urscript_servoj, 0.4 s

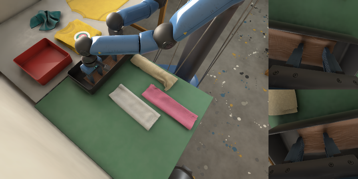R joints -23 4 100 0 -104 85, 432 -64 820, 1 0 -100, 88 47 1, 51. L joints -21 33 58 0 -90 -41, 591 20 819, 1 0 -100, 88 47 0, 51. Torso joints 695. Base. Camera 600 497 1503, -21 -42 -88, -91 42 1
servoj([-0.4075, 0.0778, 1.7441, -0.0021, -1.8111, 1.4908]) # right
rq_move(117) # right
servoj([-0.3655, 0.5765, 1.0073, -0.0005, -1.5790, -0.7129]) # left
rq_move(118) # left
set_torso([0.695])
set_base([0.000, 0.000, 0.0000])

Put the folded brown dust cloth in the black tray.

servoj([-0.4067, 0.0677, 1.7476, -0.0020, -1.8047, 1.4898]) # right
rq_move(116) # right
servoj([-0.3606, 0.5874, 0.9839, -0.0006, -1.5678, -0.7178]) # left
rq_move(116) # left
set_base([0.000, 0.000, 0.0003])
